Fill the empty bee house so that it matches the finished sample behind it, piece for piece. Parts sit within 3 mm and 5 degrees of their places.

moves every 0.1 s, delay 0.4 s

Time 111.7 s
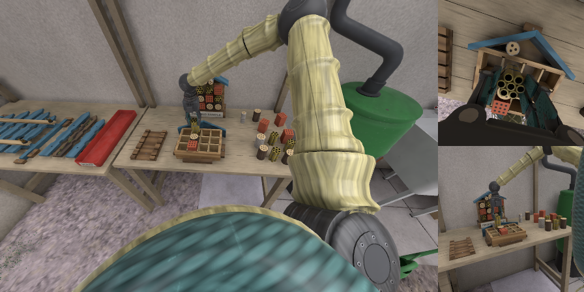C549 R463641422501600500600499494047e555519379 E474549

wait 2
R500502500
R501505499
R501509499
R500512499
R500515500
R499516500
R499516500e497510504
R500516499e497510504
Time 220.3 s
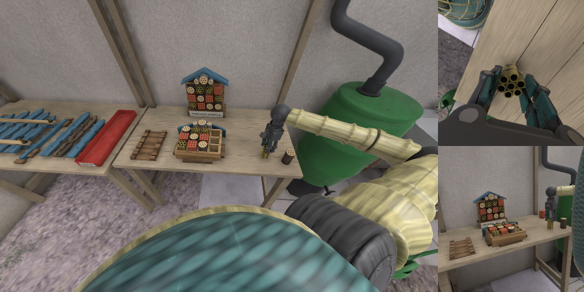C549 R567657386501600500480501598046e665593314 E474549

R464489509500504500500e468448537
R461488509500503500500
R455486511500504501500
R450485512500505501500
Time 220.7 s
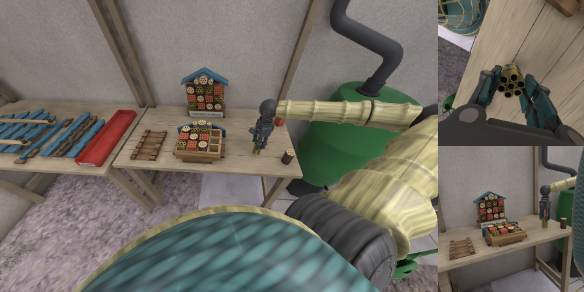C549 R554653389501600500485500599046e657567332 E474549

R449485512500505501500e452466534
R449485512500505501500e452473531
R450485512500505501500e453477527
R449485513500505501500e452479525
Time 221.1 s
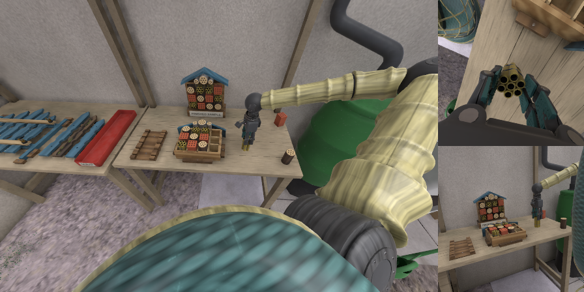C549 R537648394501600500491500600046e640544348 E474549

R449487513501505501500e452483523
R452490512501504501500e455487520
R459494510500504500500e460491517
R468499507500503501500e469496513
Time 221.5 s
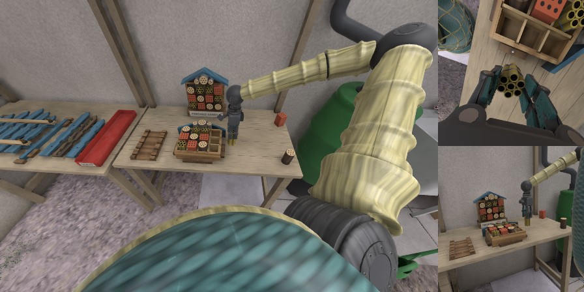C549 R516642399501600500498500600046e619531362 E474549

R480504505e481500508
R490505502e490502505
Re497502502
R499500500
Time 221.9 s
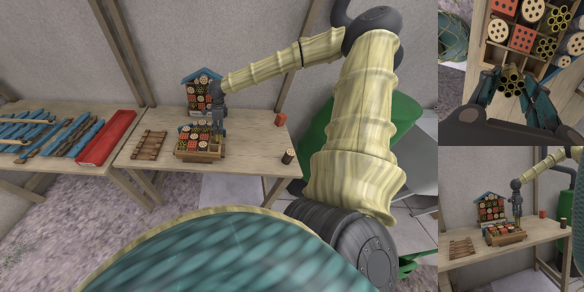C549 R497639404501600500505500600046e599525371 E474549

hold
hold
hold
hold
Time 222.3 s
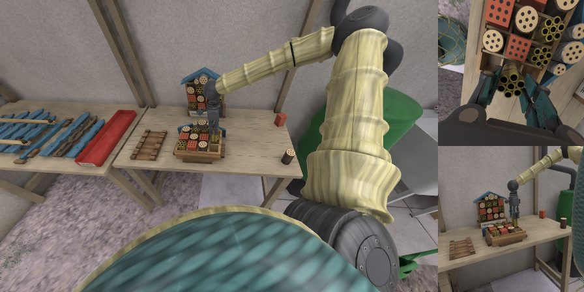C549 R493641404500600500505500600046e593525373 E474549

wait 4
R500502499500501499500
R500505498
R500509498
R500512499
R500514500
R500516500
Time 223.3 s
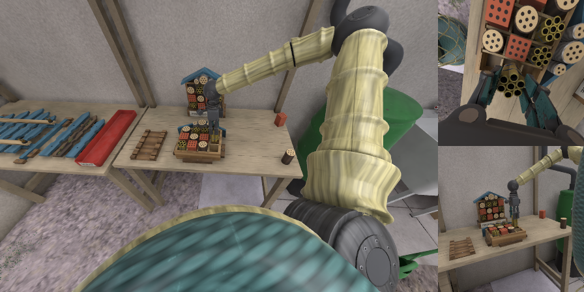C549 R493641404501600500506500600046e593525373 E474549

R499517499e497510505
R499516499
R500516500
R500516500
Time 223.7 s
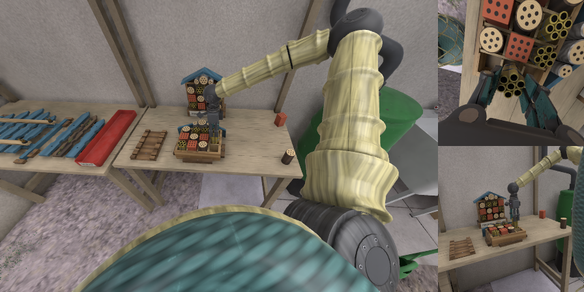C549 R493646404501600500506500600046e591526375 E474549

R500514499
R499510499
R499506500
R500504500
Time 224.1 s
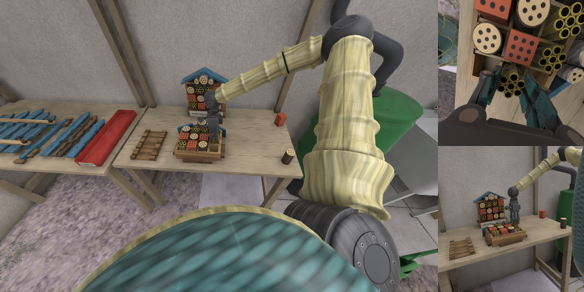C549 R493654404501600500506500600046e588530377 E474549

R500502500
hold
hold
hold
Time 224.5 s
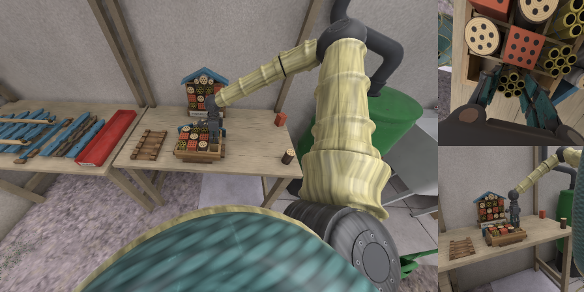C549 R493658404501600500506500600046e587531378 E474549

hold
R499501499500500500510
R499501500500500500509
hold
R500499500
R500493499
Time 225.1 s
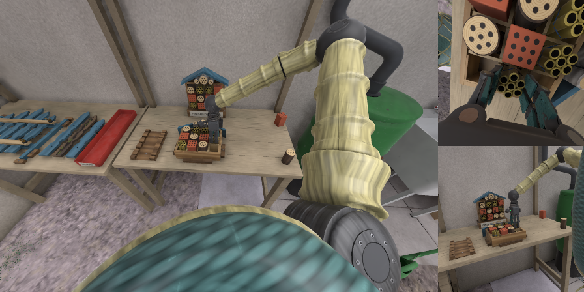C549 R493659404501600500506500600046e587532378 E474549

R500482499e509494495
R503471501e514492492
R510463504e522487487
R523468510500498500511e529492485
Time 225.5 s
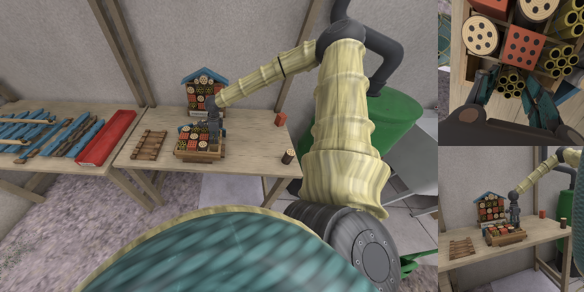C549 R493659404501600500506500600055e587531378 E474549

R538482517500496500500e537502484
R548496522500496500500e540510484
R551501523500496500500e538513484
R550501523500495499500e537515484
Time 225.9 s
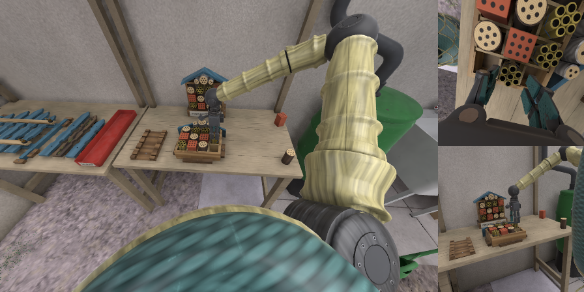C549 R495648405501600500506500600055e593528375 E474549

R549500522500495499500
R549501522500495499500
R550501523500496499500e531516483
R549501523500496500500
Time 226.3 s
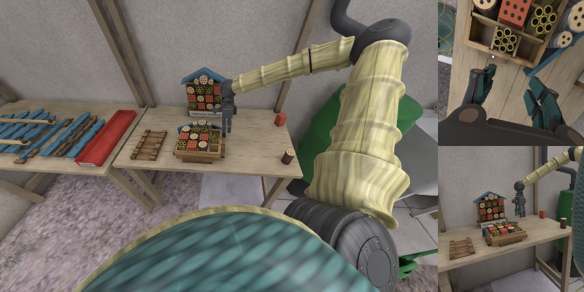C549 R513644414500600500500500600066e610531367 E474549

R550501523500495500500
R549500522501495499500
R549500522501496499500e520514486
R548500522501496499500e518516488
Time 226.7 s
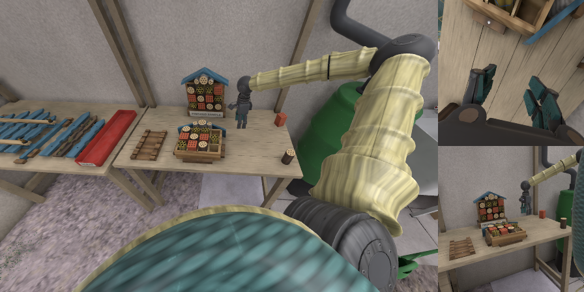C549 R535644424500600500493500600066e624538360 E474549

R549501523500495499500
R550501523500495499500
R549501522501495499500
R549500522501495499500e510511492
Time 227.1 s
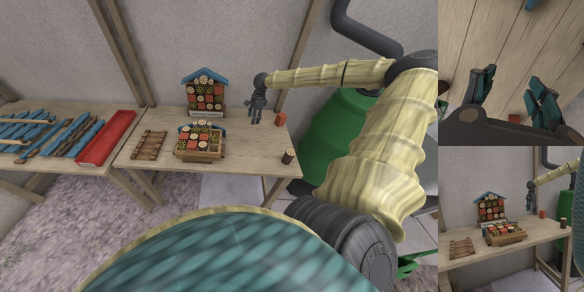C549 R559644435500600500485500599066e637546352 E474549

R548499522501496499500e507510495
R548500522500496499500e504507497
R548500523500495499500e501506500
R547501522501495499500
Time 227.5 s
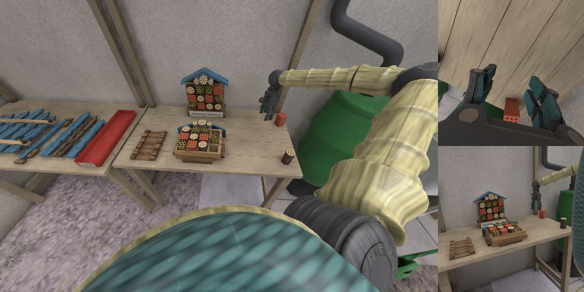C549 R580646445500600500478500597066e641550348 E474549

R547502521501496499500
R542503520501496499500
R534506516501496499500
R523507511
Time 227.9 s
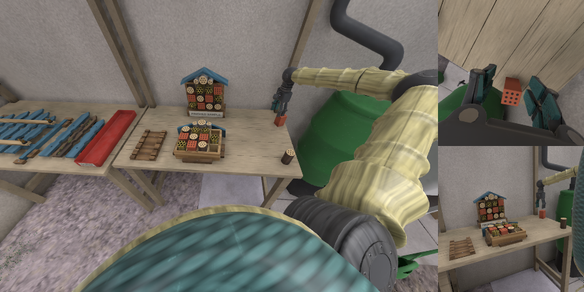C549 R601646455500600499471501596066e642553347 E474549

R512507505
R502504500
hold
R494496496
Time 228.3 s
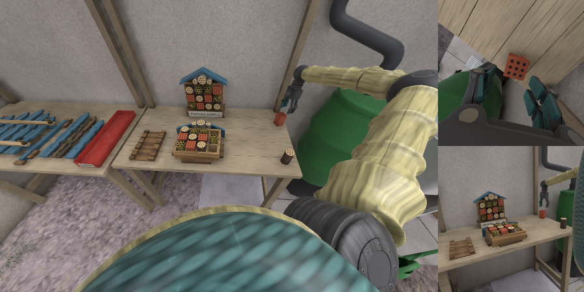C549 R616649462500600500465500594066e637554348 E474549

hold
hold
R495497496
hold
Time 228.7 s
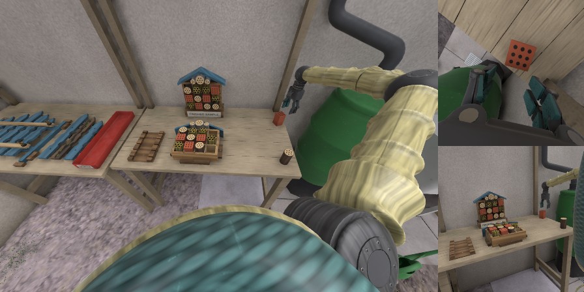C549 R616652462500600500465500594066e633554346 E474549

hold
hold
hold
R498501497
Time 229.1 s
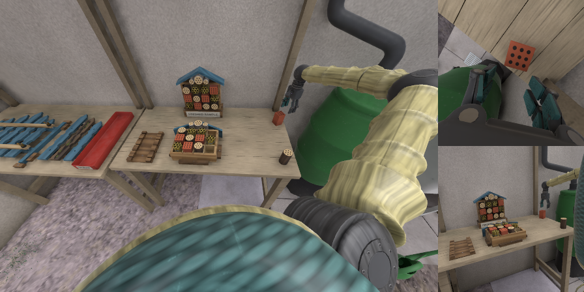C550 R613652461501600501465500594066e631553344 E474549

hold
hold
R498502496
hold
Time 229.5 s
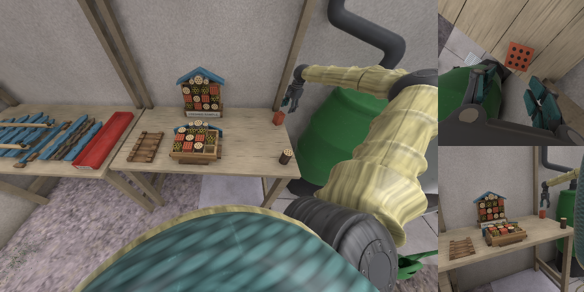C550 R613651460501600501465499594066e632553344 E474549

R499502496
hold
hold
hold
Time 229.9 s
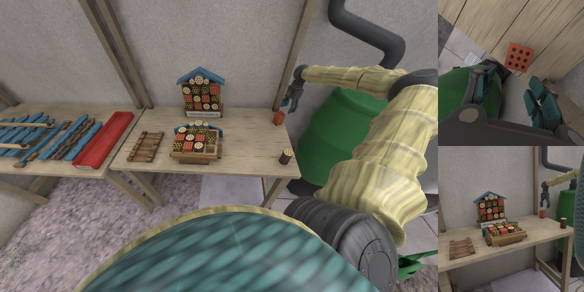C550 R613651461501600501465500594066e632553345 E474549

hold
hold
hold
hold
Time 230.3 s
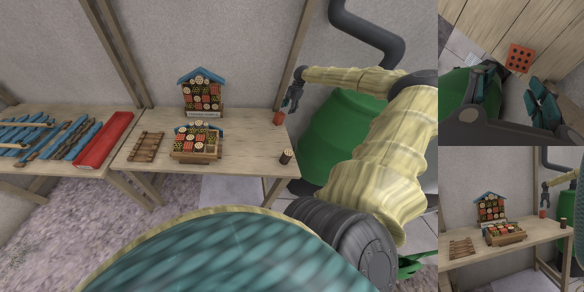C549 R613652460501600501465500594066e633553345 E474549

hold
hold
R499499498
hold
hold
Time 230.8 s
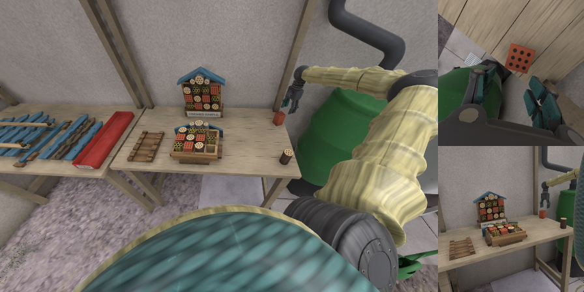C549 R614652461501600501465500594066e633554345 E474549

hold
hold
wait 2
R497502499
R496504501499499500500
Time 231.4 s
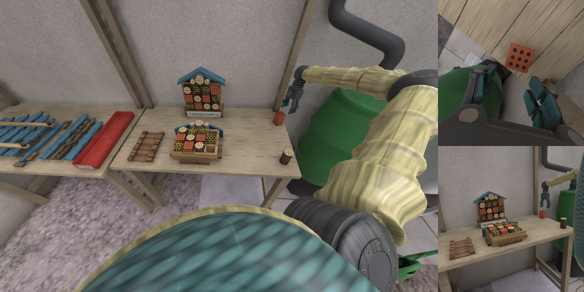C549 R614651461501600501465500594066e633553345 E474549

R497508501
R498512499
R498517498
R498520498
R499517498
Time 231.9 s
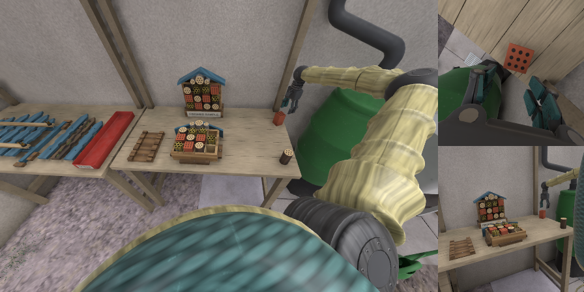C549 R614652462501600500465500594066e632553347 E474549

R499511498e494516508
Re495514507
hold
R498500498
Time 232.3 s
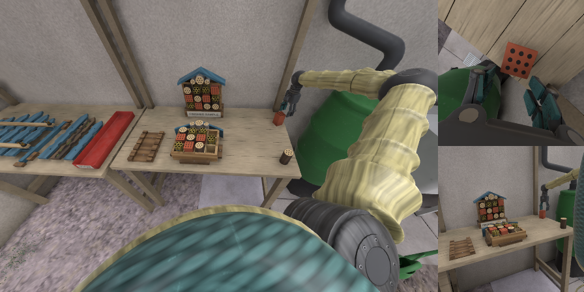C549 R614661462501600500464501593066e630555350 E474549

R498500498500500500477
hold
R499499497
hold
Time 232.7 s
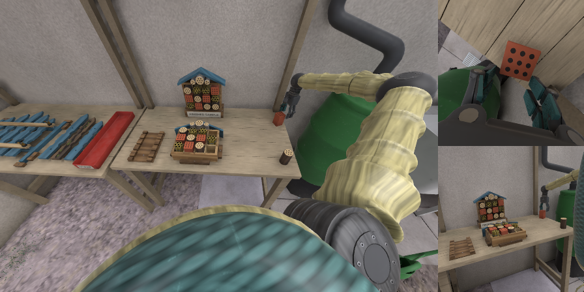C549 R614662462501600500464500593066e630557350 E474549

hold
hold
R493491495
R486481492
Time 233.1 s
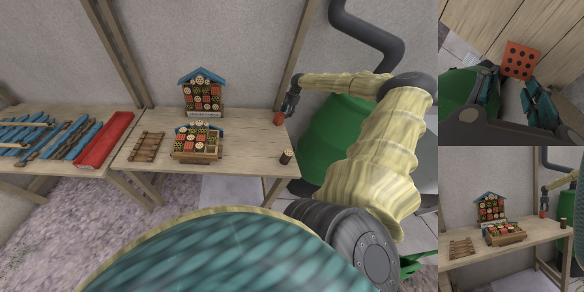C549 R614662462501600500465500594052e630557349 E474549

R472476487500502501500
R459476482499504501500
R451480479499505500500
R448484478499505500500
R447489478499505501500e495500505
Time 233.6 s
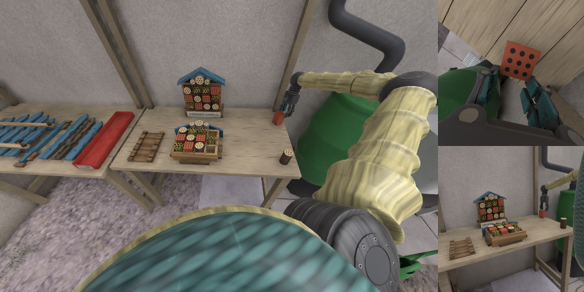C549 R611659461501600501464500593052e631555347 E474549

R446490478499505501500e493501508
R446492478499506501500e492501509
R447492480499505501500e491498509
R448493480499505501500e490497509
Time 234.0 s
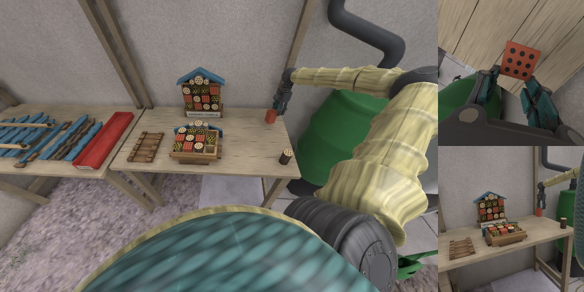C550 R589650452501600501472499596052e631550345 E474549

R448492480499505501500e489495509
R449493480499505501500e489497509
R450493481499505501500e488497510
R451494481499505501500e487496510
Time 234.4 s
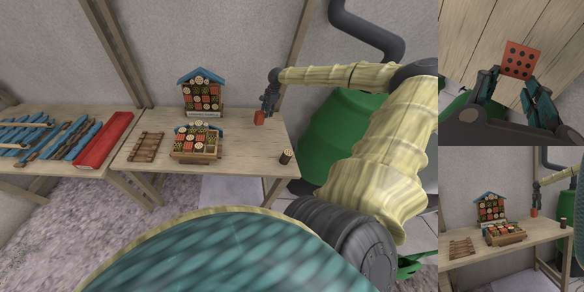C550 R571647444501600501479499598052e628546347 E474549

R453494482499505501500e486495510
R454495482500505501500e485494510
R454494483500505502500e483492510
R455495483499505502500e480491511
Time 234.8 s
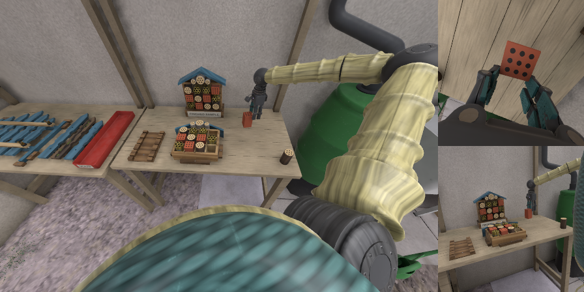C549 R549643436502600500487500599052e622538355 E474549

R458496483499506502500e476489512
R457497483500506501500e473487512
R453495481500505501500e469487513
R454496481500504500500e471490512
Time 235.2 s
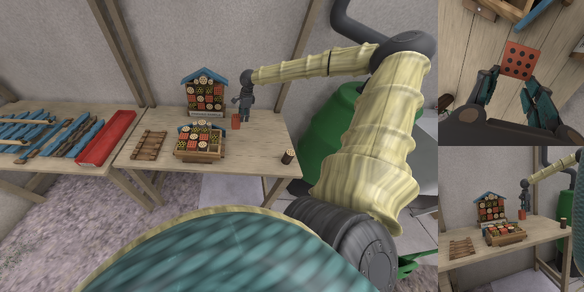C549 R535640431502600501494499600052e621534362 E474549

R461500484500503500500
R475504490
R489506495
R500506499
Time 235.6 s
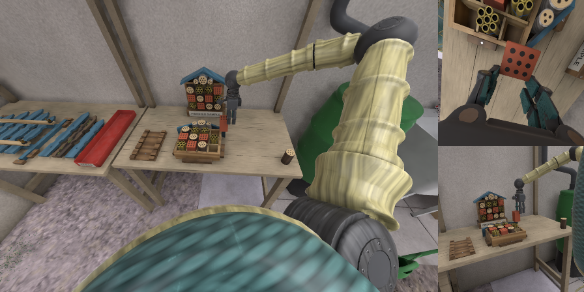C549 R515639423501600500502500600052e606528367 E474549

R501502500
R498498499500500501500
hold
hold
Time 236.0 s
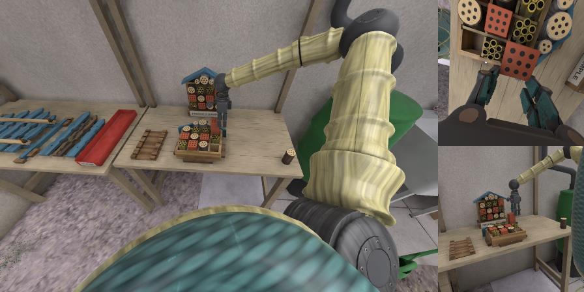C549 R505640419502600500505500600052e599526372 E474549

hold
hold
hold
hold
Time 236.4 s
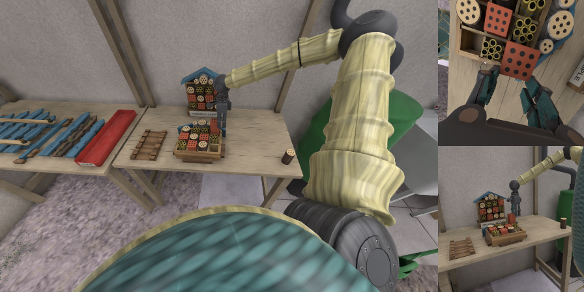C549 R504641419501600500505500600052e599527372 E474549

hold
hold
R501498501
R501498501
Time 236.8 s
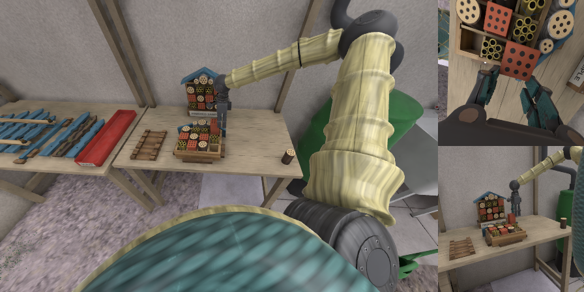C549 R504641419501600500505500600052e599527371 E474549

hold
hold
hold
hold
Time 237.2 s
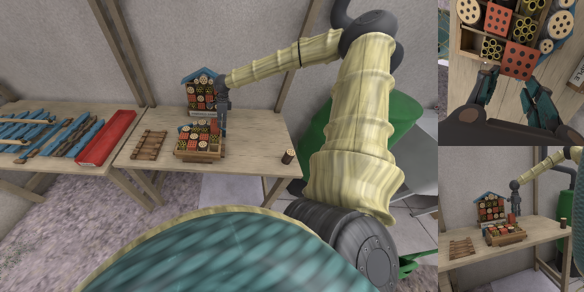C549 R504641419501600500505500600052e599527371 E474549

hold
R499501500
R499504499501501500500
R499508499
R499510499
R499513499
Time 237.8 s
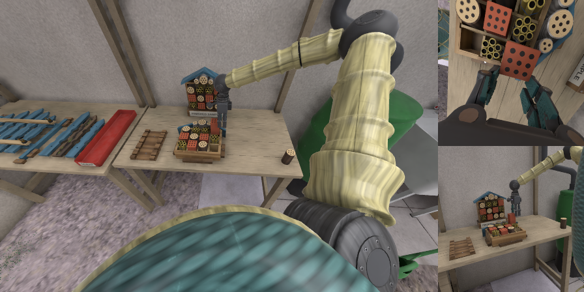C549 R505641419501600500505500600052e599527371 E474549

R499514500e499508504
R500515500e498510505
R500515499e498508504
R500515499e497507504
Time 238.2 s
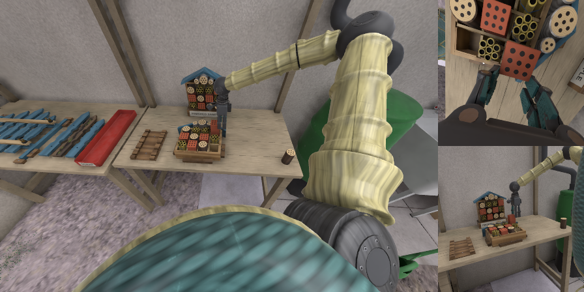C549 R504644419501600500506500600052e597527372 E474549

R499515499e497508504
R499512500
R500509499
R500506499
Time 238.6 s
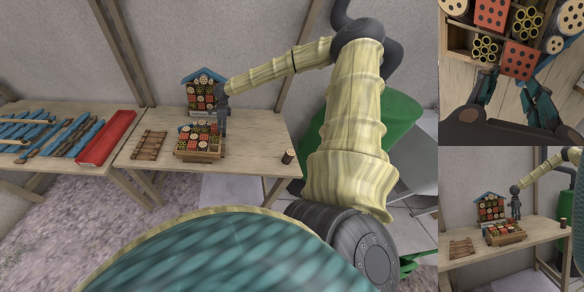C549 R504652419501600500506500600052e596531374 E474549

R499504499
hold
hold
hold
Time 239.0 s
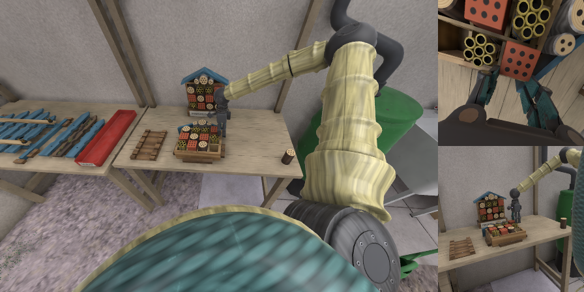C549 R504658419501600500506500600052e594534376 E474549

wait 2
R500500499500500500510
R500500499500500500504
hold
R500499500
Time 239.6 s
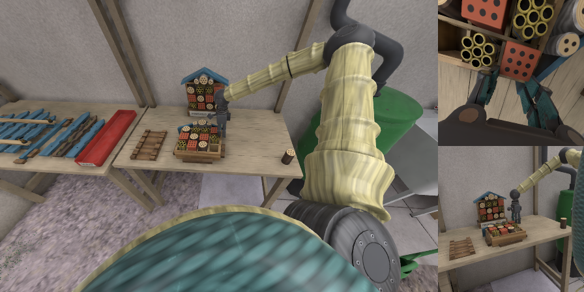C549 R504659419501600500506499600052e594534376 E474549

hold
hold
R499493499
R499482499
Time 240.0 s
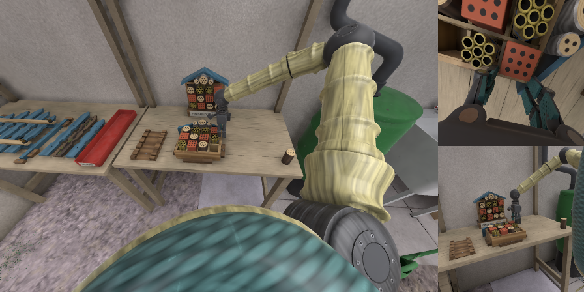C549 R504659419501600500506500600055e594534376 E474549

R503470498500499500509
R510461495e522487485
R524465490500497500500e535492480
R539481484500495500500e546501476
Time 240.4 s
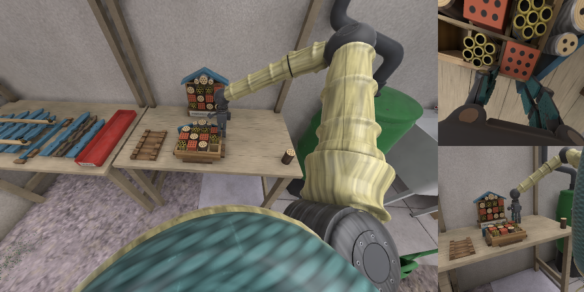C549 R504657419501600500506500600056e594533376 E474549

R550493480500494500500e555509471
R553499478499493500500e555515469
R553500478499492499500e556520466
R552500477500493499500e555527463
